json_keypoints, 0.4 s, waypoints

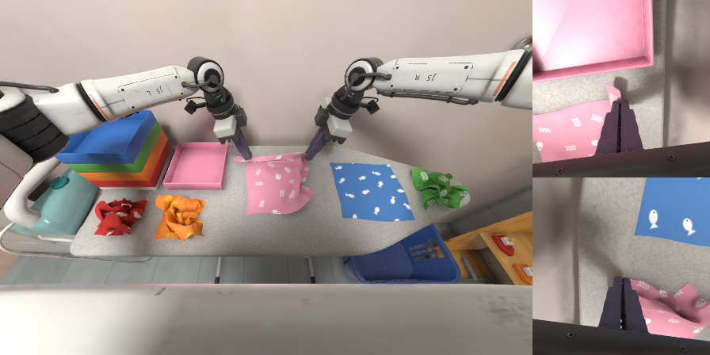R 538 -141 912, 0 26 -97, -100 0 0, 3. L 537 63 911, -1 -26 -97, 100 0 -1, 2. Base. Head 0 55. Camera 143 0 1345, 57 0 -82, 0 -100 0
{"right": {"points": [537.9, -172.1, 1027.5, 549.0, -140.8, 911.7, 526.3, -140.8, 911.7]}, "left": {"points": [537.8, 93.7, 1027.0, 547.8, 62.5, 911.1, 526.2, 62.5, 911.2]}, "base": [0.0, 0.0, 0.000], "head": [0.001, 0.959]}

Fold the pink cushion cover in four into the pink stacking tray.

{"right": {"points": [539.1, -171.9, 1025.2, 552.0, -141.1, 909.2, 527.2, -141.1, 909.1]}, "left": {"points": [539.3, 95.5, 1025.2, 549.2, 65.2, 909.1, 529.2, 65.1, 909.1]}, "base": [-0.1, 0.1, 0.000], "head": [-0.001, 0.958]}
